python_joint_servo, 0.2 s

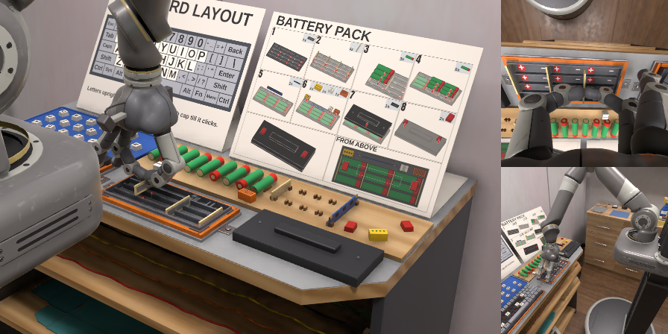R joints 6 49 32 115 -58 35 -37, 508 179 47, 0 2 -100, 2 100 2, 0, tips 0 -11 158, 30 100 174, 0 8 160, -30 100 174. Torso joints 828. Base. Camera -289 -550 589, 76 49 -43, 55 -83 2
arm.servo_j([0.111, 0.848, 0.567, 2.000, -1.019, 0.618, -0.639])
arm.gripper.move(0.000)
arm.move_thumb(0.000, -0.011, 0.158)
arm.move_index(0.030, 0.100, 0.174)
arm.move_middle(0.000, 0.008, 0.160)
arm.move_ring(-0.030, 0.100, 0.174)
torso.move(0.828)
base.move(0.000, 0.000, 0.000)

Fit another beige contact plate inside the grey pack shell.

arm.servo_j([0.119, 0.851, 0.564, 2.011, -1.027, 0.583, -0.629])
arm.move_thumb(0.000, -0.009, 0.156)
arm.move_index(0.030, 0.100, 0.175)
arm.move_middle(0.000, 0.005, 0.158)
arm.move_ring(-0.030, 0.100, 0.175)
